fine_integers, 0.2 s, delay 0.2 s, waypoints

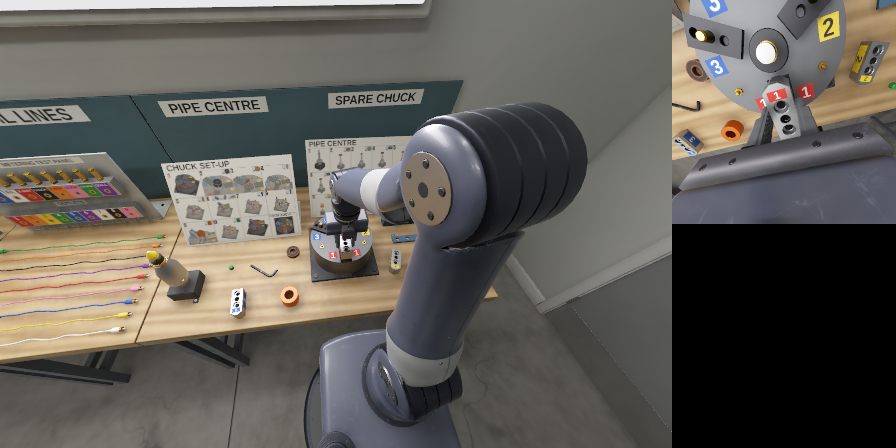R 401 85 148, -1 0 -100, 3 -100 0, 33. Base. Head -5 50. Camera 18 147 699, 64 -6 -77, -9 -100 0
40110,8514,14759,31370,538,-90,3298,0,0,0,-885,8743

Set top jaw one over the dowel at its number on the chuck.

40148,8579,14734,31418,701,-96,0,2,-3,1,-974,8676
